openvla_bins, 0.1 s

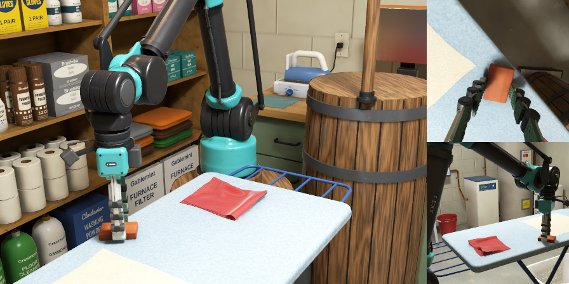R -176 153 996, 2 94 33, -5 -33 94, 44. Camera 1374, -2 -94 -33

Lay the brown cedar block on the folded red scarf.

128 121 126 128 128 128 69
